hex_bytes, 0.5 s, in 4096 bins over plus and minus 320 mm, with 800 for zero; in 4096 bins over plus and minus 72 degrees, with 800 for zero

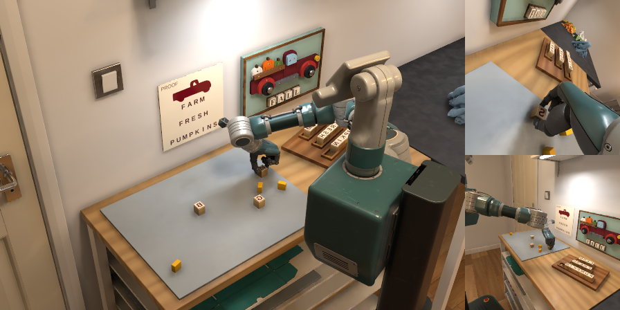R 96 1184 1514, 1 100 0, 76 -1 65, 12, tips 15 27 125, 15 65 126, 6 43 74, -10 40 66, -21 39 59. Base. Camera 1220, 0 60 80, 100 0 0

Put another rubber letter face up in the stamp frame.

7F880A73B8007FD7F2FFF8078437EB80A7C67EE8008017E48018047E28028027E9800800800
